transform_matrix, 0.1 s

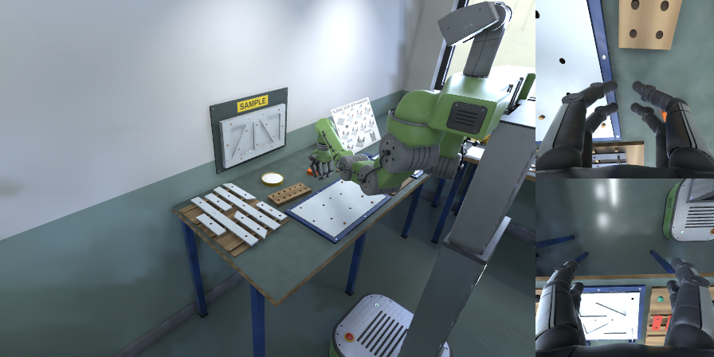R 150 -602 129, 0 0 -100, 0 100 0, 126, tips 18 -74 147, 18 74 147, -18 74 147, -18 -74 147. L 561 -96 72, 0 0 -100, 99 -11 0, 20, tips 18 18 146, 18 -18 146, -18 -17 146, -18 17 147. Base. Camera -185 959 809, 63 -59 -51, -68 -73 0
right matrix: -1.000 0.000 -0.002 0.150 0.000 1.000 0.002 -0.602 0.002 0.002 -1.000 0.129; gripper: 0.126; thumb: 0.018 -0.074 0.147; index: 0.018 0.074 0.147; middle: -0.018 0.074 0.147; ring: -0.018 -0.074 0.147
left matrix: 0.108 0.994 -0.002 0.561 0.994 -0.108 -0.005 -0.096 -0.005 -0.002 -1.000 0.072; gripper: 0.020; thumb: 0.018 0.018 0.146; index: 0.018 -0.018 0.146; middle: -0.018 -0.017 0.146; ring: -0.018 0.017 0.147
base: 0.000 0.000 0.000

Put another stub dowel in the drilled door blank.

right matrix: -1.000 0.000 -0.002 0.150 0.000 1.000 0.001 -0.601 0.002 0.001 -1.000 0.129
left matrix: 0.108 0.994 -0.002 0.586 0.994 -0.108 0.001 -0.048 0.001 -0.003 -1.000 0.072; gripper: 0.019; thumb: 0.018 0.018 0.147; ring: -0.018 0.018 0.147
